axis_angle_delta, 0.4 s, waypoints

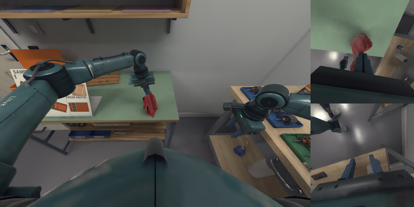R 330 -344 153, 0 1 -100, 100 -9 0, 42. L 563 44 166, 0 -16 -99, 0 -99 16, 2. Base. Head 0 48. Camera 108 0 577, 67 0 -74, 0 -100 0

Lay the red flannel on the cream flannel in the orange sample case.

right position: 2.5 5.0 -0.8; rotation: 0.20 -0.44 -0.88 18.2; gripper: 3.8
left position: 0.0 0.0 0.0; gripper: 0.0
base: 0.0 0.0 0.0
head: 0.1 0.0
